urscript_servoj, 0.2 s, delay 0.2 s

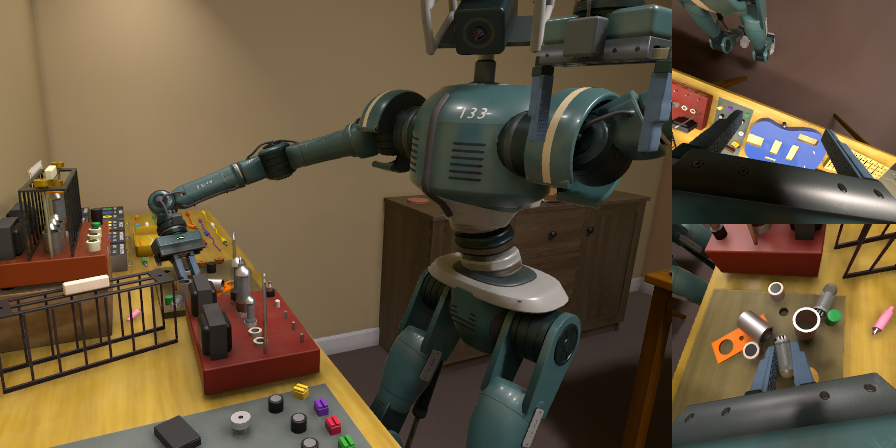R joints 60 57 -77 46 -58 87 -120, 461 -433 19, -11 61 -79, 98 18 0, 19. L joints 23 126 11 122 -41 99 -148, 252 332 408, 0 0 -100, 0 100 0, 110. Torso joints 415. Base. Camera 767 612 437, -54 -80 -25, -83 56 2
servoj([1.0493, 0.9941, -1.3484, 0.7969, -1.0129, 1.5229, -2.0949]) # right
rq_move(210) # right
servoj([0.4008, 2.2065, 0.1907, 2.1294, -0.7230, 1.7236, -2.5835]) # left
rq_move(0) # left
set_torso([0.415])
set_base([0.000, 0.000, 0.0000])

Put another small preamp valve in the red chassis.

servoj([1.1768, 1.1775, -1.4174, 1.1396, -1.1066, 1.4607, -1.8867]) # right
rq_move(255) # right
set_base([0.000, 0.000, -0.0004])
